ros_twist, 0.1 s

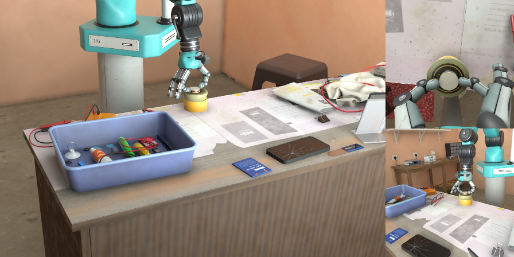R 315 397 798, 10 15 -98, 81 -59 -1, 30, tips 0 -24 106, 19 76 116, 0 20 109, -19 76 116. Camera 1817 883 1392, -87 -28 -41, -32 95 2

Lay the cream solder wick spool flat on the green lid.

twist: {linear: {x: 0.000, y: 0.000, z: 0.000}, angular: {x: 0.00, y: 0.00, z: 0.00}}
gripper: {position: 0.042}
thumb: {thumb_x: 0.000, thumb_y: -0.045, thumb_z: -0.001}
index: {index_x: 0.000, index_y: 0.034, index_z: -0.018}
middle: {middle_x: 0.000, middle_y: 0.061, middle_z: 0.000}
ring: {ring_x: 0.000, ring_y: 0.040, ring_z: -0.017}
